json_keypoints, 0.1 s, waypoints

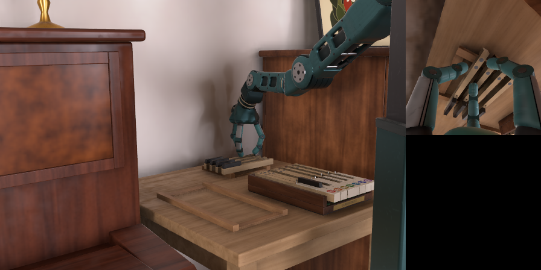R 649 230 51, 0 0 -100, -85 -53 0, 43, tips 0 -20 152, 30 17 153, -30 18 153. Base. Camera -845 481 371, 98 -7 -17, -8 -100 -2
{"arm": {"points": [649.8, 230.4, 170.6, 675.9, 247.3, 50.4, 622.6, 213.6, 50.7], "thumb": [0.0, -19.6, 152.1], "index": [30.1, 17.4, 152.7], "middle": [-30.4, 17.6, 152.5]}, "base": [0.0, 0.0, 0.000]}

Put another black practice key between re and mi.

{"arm": {"points": [651.4, 231.8, 156.3, 677.5, 248.5, 36.2, 624.4, 214.5, 36.5], "thumb": [0.0, -19.8, 152.1], "index": [29.8, 17.7, 152.8], "middle": [-29.9, 17.9, 152.4]}, "base": [0.8, 0.0, -0.001]}
